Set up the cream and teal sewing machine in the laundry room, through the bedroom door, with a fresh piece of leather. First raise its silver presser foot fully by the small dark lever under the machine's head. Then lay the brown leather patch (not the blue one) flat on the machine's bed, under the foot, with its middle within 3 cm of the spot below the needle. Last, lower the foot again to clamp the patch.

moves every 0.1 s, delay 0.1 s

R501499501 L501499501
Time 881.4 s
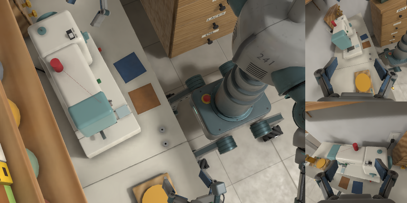C574 R462724374444554437433517573096e498752462 L527737268456550574588539526096e610764230

hold
Re502499501 Le501499501
R501500500e505497503 L501500501e503496503
Re507495505 Le505494504
Re509494506 Le505493504
Re510492506 L501499500e506491505
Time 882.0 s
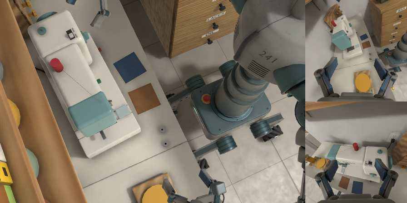C574 R462724373445554437433517573096e500750464 L528737268456550574588539526096e611763231

Re511491507 Le507490505
R501499502e511490507 Le507490505
Re511490507 Le506490505
Re510490506 L501498501e506489505
Re508491504 Le505490504
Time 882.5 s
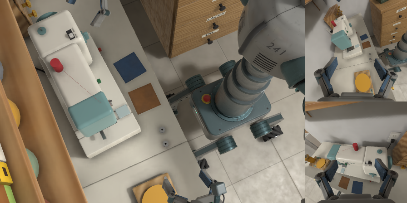C574 R462724374444554437433516573096e506745468 L527737268456550574588539526096e616757233

R501498501e506493503 Le503492503
Re504495502 Le502495503
L501498500
hold
hold
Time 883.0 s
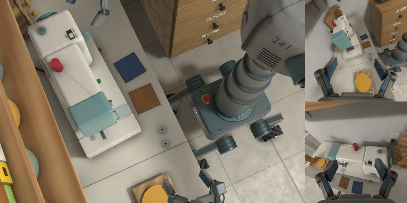C574 R462724374445554437433517573096e509741470 L527737268456550574588539526096e618754235

hold
hold
R507505496500497501500 L500500502500499500460
R513512491499494502500 L498503503501498499460
R520521485499490504500 L496506504501497499460
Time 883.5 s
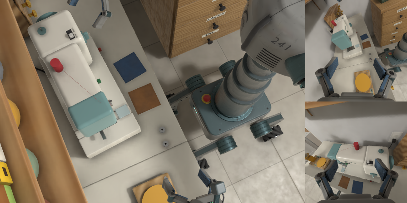C574 R463726372446554435431516571096e509741470 L527738268455550574588539527088e618754235

R525529481499487505500 L494508505501496499460
R529534478498485506500 L492510507502496498460
R531536477497483506500 L491512508502495498460
R531537479496483505500 L489515508502493497500
R530537482494483504500 L488516509502492497500
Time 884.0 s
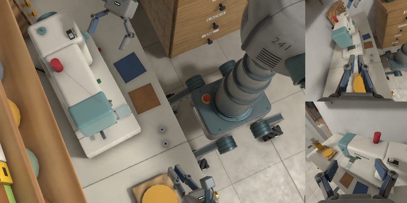C574 R477744361460547421414510549096e518751473 L522744271451550572587535535000e618757237

R528535485492483502500 L487517510503493497500
R525533490490484501500 L487517510503493497500
R520530496487486499500 L487518509503492497500
R515526501486489496500 L487517509502492497500
R508521508485492493500e520509504 L487517510502492497500
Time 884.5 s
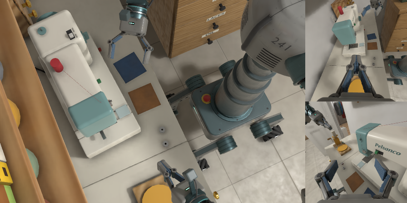C574 R489761355483532407404514523096e529755479 L515753275445549568583527548000e617762240

R503517512485496492500e534531495 L487517510503492497500
R500512516485500490500 L487517510503492497500
R498508518487503488500 L487517509502492497500
R496507518490507488500 L487517508502492497500
R495508516494511488500 L488518509503493497500
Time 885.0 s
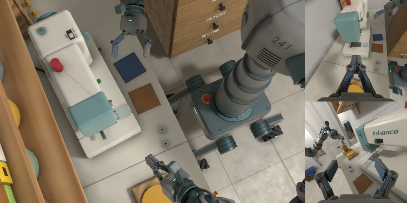C574 R490771363489507401408537513096e546767478 L506765281438550561576519562000e615767244

R497509511499514490500 L488517509503492497500
R500510506503515492500 L487517509502492497500
R504510500505514494500 L489515508502493498500
R506508496505511496500 L491512506502494498500
R506507495506510498500e447451511 L491512506502495498500
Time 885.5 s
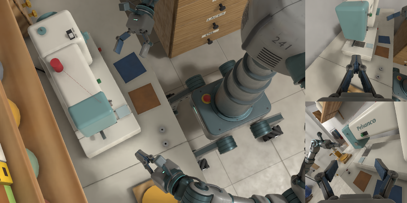C574 R489776366468511406420550533096e550761484 L500774285433550555569512572000e612772249

R506510495508511499500e452462501 L490512506502495498500
R506514496511512499500e467483492 L490514507502494497500
R510515492512512500500 L490515508502493497500
R513517488514512500500 L489516508502493498500
R514518484515512501500 L488516508502494498500
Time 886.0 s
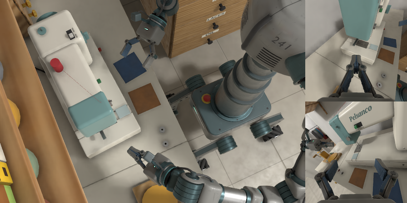C574 R493784362447527420432543559096e530748483 L493783289430552549560505580000e608777255

R515518483515512501500 L487517508502494498500
R516517482515511502500 L487517508502494498500
R516517482516511503500 L488517509501496498500
R516518481516511503500 L489515508500497499500
R516519481516510503500 L490513507
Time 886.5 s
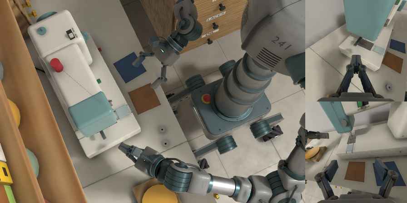C574 R501795353431544443446521582096e529770465 L485793294428553544553500585000e603782262

R516523483514509503500 L491511505
R501499501500500500500 L502497500
hold
hold
hold
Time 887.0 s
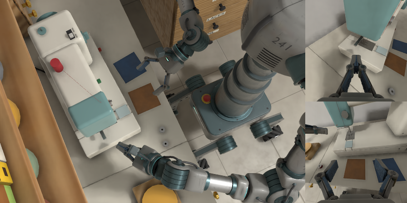C574 R502798351427547450450513585096e530777456 L484795295427553544552501586000e602783264

hold
R501499501
Re491496498
Re485492497
Re485491497 L501498501
hold
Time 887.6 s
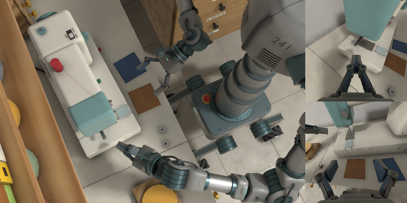C574 R502798351427547450450514585096e527776456 L484795295427553544552501586000e602783264

hold
hold
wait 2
Re489493497
Re477486494
Re472483492
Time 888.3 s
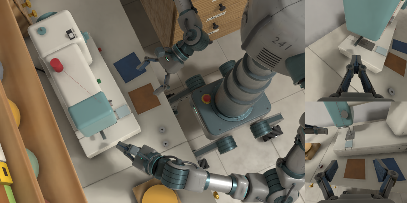C574 R502798351428547450450514585096e524773455 L484795295427553544552501586000e602783264

Re473482491
Re474481489
Re474480488
Re475481487
Re476480485
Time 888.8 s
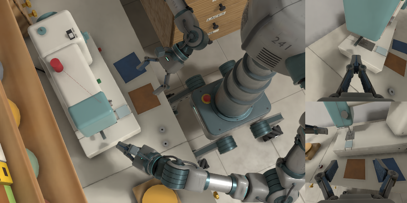C574 R502798351427547450450514585096e510764450 L484795295427553544552501586000e602783264

R500499501e479481486
Re488488492
hold
hold
hold
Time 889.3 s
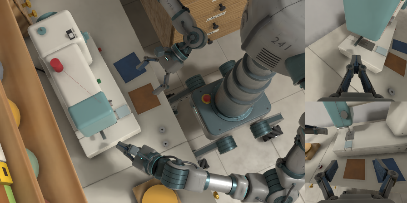C574 R502798351427547450450514586096e502756445 L484795295427553544552501586000e602783264

R503506498502501501500 L497503502
R505513495504503501500 L494508503
R507517493506504501500 L492510504501500500500
R507519492506505501500 L491510504
R507520493506505501500 L489507506
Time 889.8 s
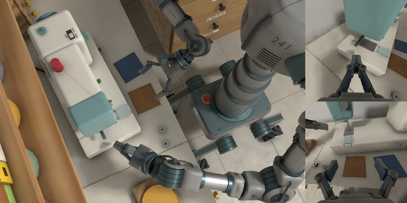C574 R504804349425550457454507588096e503761439 L481799296427553544552500585000e600783266

R507521493506504501500 L488504508
R505522495504503501500 L488502508
R504521497503502501500e505509488 L489501508
R502517499 L491497507
R502514500 L493492506
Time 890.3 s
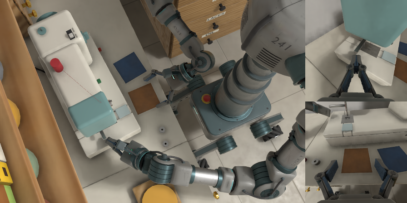C574 R506817346421551465459499591096e507769429 L474802300428553544552500585000e594784269

R501510501 L497489503
R501506501 L498484502
R501502501 L499486502
L500494502
hold
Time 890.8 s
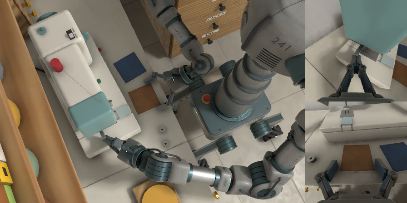C574 R507821346421551465460500591096e508771428 L473798300428554544552500586000e591783269

hold
R501500502501500500490 L505494498
R501500502501500500490 L511492495
R501500502501500500490 L514490492
R499500502501500500492 L512489492
R499493502 L507487494
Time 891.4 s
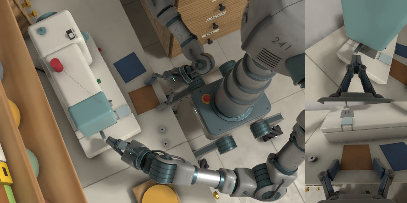C574 R507820346422551465459500591090e508771429 L476796298427553544552500586000e594783267

R499483502501501500500 L501482498
R499471501500501500490 L499481499
R500465500 L500484499
R498463498 L500490499
R494465494500499501500e487486494 L500495500
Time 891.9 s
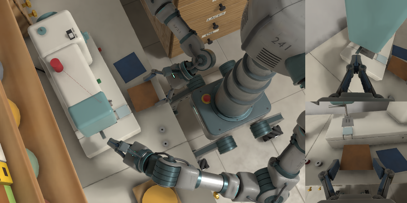C574 R507810346422552466460500592089e506768429 L478788296427553544552500586000e594781264

R485477486500498501500
R478489479500496500500
R475497476500496500500 L501499501
R475500477500495500500
R479501481500496500500
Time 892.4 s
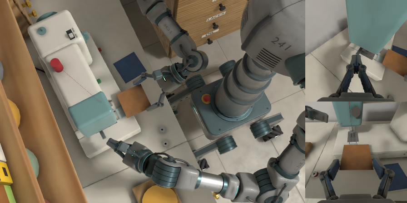C574 R497800337423552462456499590089e500761425 L478787296427553544552500586000e594780264

R485500487500497500500
R493499493
hold
R501499501
hold
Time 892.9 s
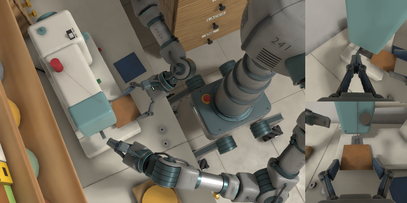C574 R490801331425552459452499588089e498759423 L478787296427553544552500586000e594781264

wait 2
R501498501 L501498501
R502498501 L501497501
hold
R501498501
L501498501
hold
R497500499
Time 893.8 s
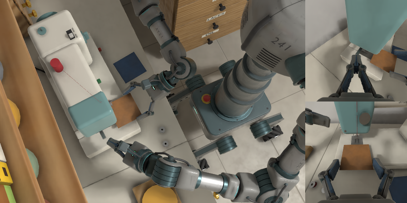C574 R491800331425552459452499588089e498759424 L478787296427553544552500586000e594780264

R491503497499500500500
R485504495
R482504494
R481503493
R481502492
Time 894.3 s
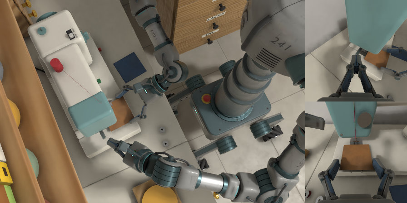C574 R483803328425551459452500588089e497758423 L478787296427553544552500586000e594780264

R481500491
R481498490
R483499491
R487501493
R492502496
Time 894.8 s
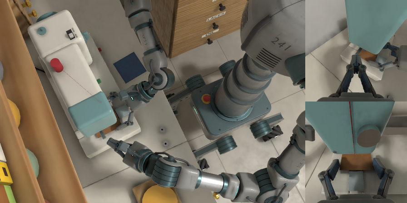C574 R473804323425552459452500588089e496756420 L478787296427553544552500586000e594780264

R497503499
R501503500
hold
R501501501
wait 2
R501499500500500500500
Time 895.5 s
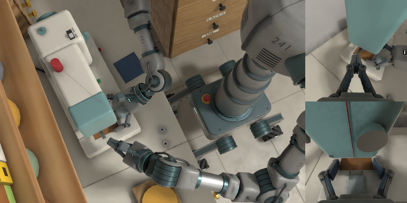C574 R471805322425551458452501588089e496756419 L478787296427553544552500586000e594780264

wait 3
R501499501500500500510 L499499502
L496499504
L495499505
R501497501 L494500504
R505494503 L494500505
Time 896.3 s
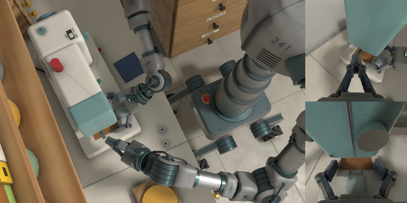C574 R472805322425551458452501588096e496756419 L476787298427553544552500586000e592781265

R509490506 L494499505
R516485510 L494499505
R523482513 L494500505
R528481515 L495500505
R528482516 L496499504
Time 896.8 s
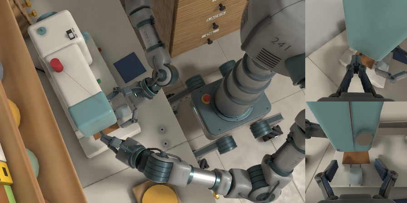C574 R478800326425551458452501588096e496756423 L472788300427553544552500585000e589780267

R528483515
R526484514
R521487511
R514491508
R507495504
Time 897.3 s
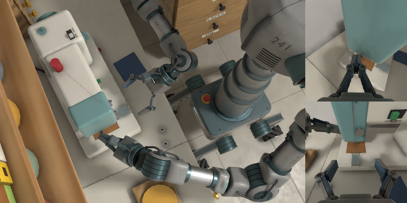C574 R492791333425551458451501587096e497756426 L471788301427553544552500586000e587780267

hold
hold
hold
hold
L501503500
L501507500
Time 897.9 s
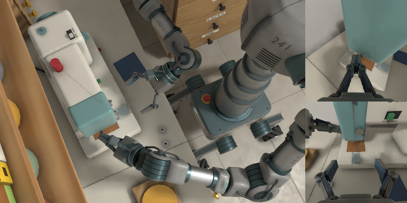C574 R493790334425551458452500588096e497757426 L471788301427553544552500586000e587780267

L501509500499500500500
L501509500
L501511500
R501499500 L501513500
L501501500
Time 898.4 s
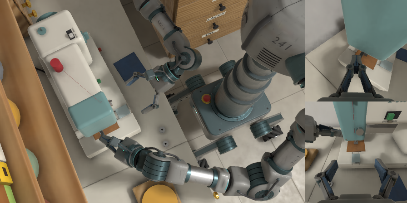C574 R493790334425551458452500588096e497757426 L471793300427553544552500586000e588781268

L503494499
L507491497
L511490494
L512492494
L510493495
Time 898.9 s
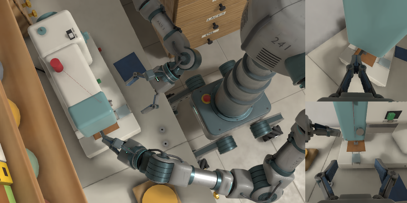C574 R494790334425551458452500588096e497757426 L474791298427553543552500586000e591781266

L506496497
hold
L501498501
L501498501
L502498500500500500540
L506494497500500500540
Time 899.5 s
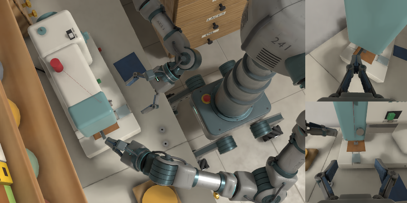C574 R494790334425551458452500588096e497757426 L476789297427553544552500586000e593781265

L511489494500500500540
L519482490500500500540
L524478486500501500540
L526476485500501500540
L525477486500500500529
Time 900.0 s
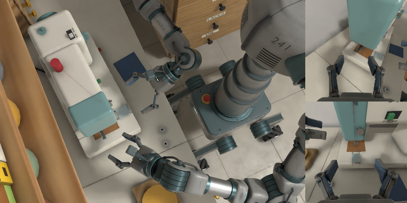C574 R494790334425551458452500588096e497757426 L485782292428553544552501585072e599779259

L519481489
L513487493
L507493497e503500499
hold
L500498501
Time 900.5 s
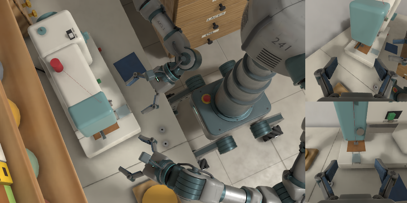C574 R494790334425551458452500588096e497757426 L492775287427553544552501585096e606776254

hold
hold
hold
hold
hold
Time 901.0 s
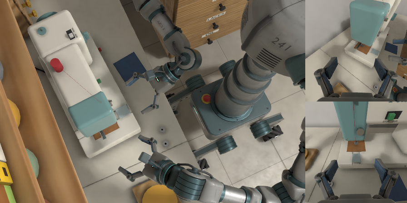C574 R494790334425551458452500588096e497757426 L492775287428553544552500585096e605776254

hold
hold
hold
hold
hold
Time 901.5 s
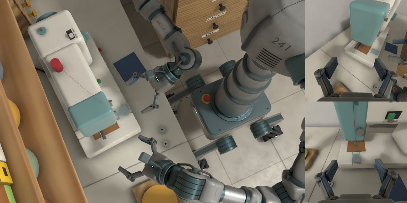C574 R494790334425551458452500588096e497757426 L492775287428553544552500585096e605776254

done
